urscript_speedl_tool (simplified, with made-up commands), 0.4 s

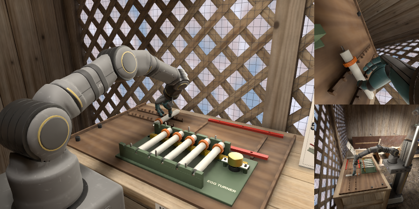R 22 391 966, 22 93 28, -79 0 61, 30, tips 13 18 104, 18 61 105, 3 61 105. Base. Camera 1300, -1 34 94, 100 4 0

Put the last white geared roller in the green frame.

speedl(in_tool([0.008, 0.001, 0.023, 0.00, 0.00, 0.00]), a=5)
rq_move(201)
set_thumb([0.000, 0.014, 0.000])
set_index([0.000, -0.021, 0.000])
set_middle([0.000, -0.019, 0.000])
set_base([0.000, 0.000, 0.000])
